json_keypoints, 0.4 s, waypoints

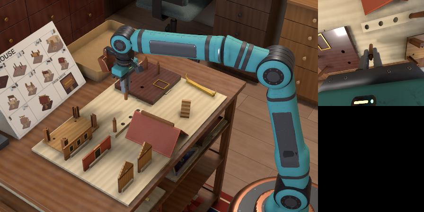R 749 201 976, -1 1 -100, -1 100 1, 13. Base. Camera -159 1347 2116, 42 -64 -64, -83 -56 2
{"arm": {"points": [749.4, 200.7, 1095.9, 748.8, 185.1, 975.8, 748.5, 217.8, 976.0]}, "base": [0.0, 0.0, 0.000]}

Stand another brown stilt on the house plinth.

{"arm": {"points": [807.5, 96.6, 1095.9, 807.8, 86.6, 975.9, 807.8, 106.6, 975.9]}, "base": [-0.1, -0.1, 0.000]}
